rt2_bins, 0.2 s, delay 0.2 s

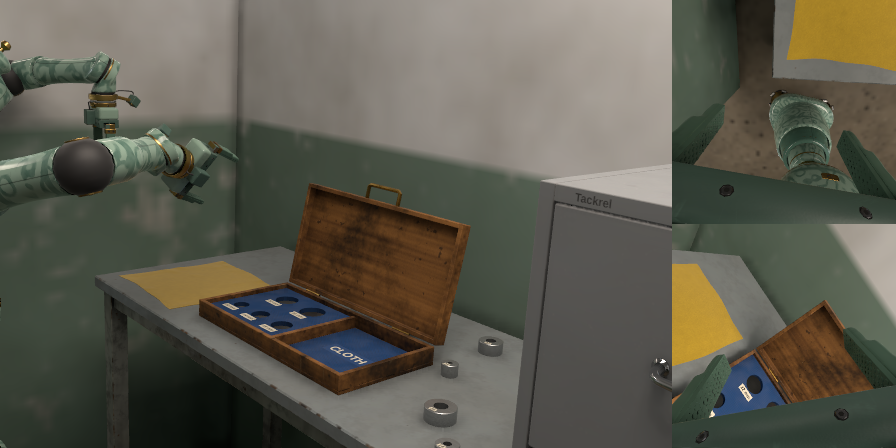R 583 -173 1165, 79 49 -37, 54 -28 79, 110. L 443 223 1162, 0 0 -100, 0 -100 0, 110. Base. Camera -38 -1772 1474, 49 84 -23, 87 -49 5

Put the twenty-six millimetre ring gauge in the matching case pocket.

0 106 108 98 139 179 91 0 128 128 128 128 128 128 0 128 128 128
